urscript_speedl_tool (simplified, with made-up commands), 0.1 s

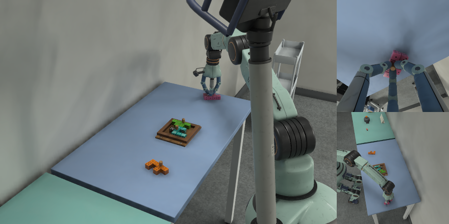R 208 768 1571, 0 100 0, 6 0 100, 8, tips 0 -12 146, 11 6 146, -10 6 146. Base. Camera 1608, 0 49 87, 100 0 0

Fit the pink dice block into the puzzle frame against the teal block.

speedl(in_tool([0.005, 0.002, -0.057, 0.00, 0.00, 0.00]), a=5)
rq_move(255)
set_thumb([0.000, 0.000, 0.000])
set_index([0.000, 0.000, 0.000])
set_middle([0.000, 0.000, 0.000])
set_base([0.000, 0.000, 0.00])
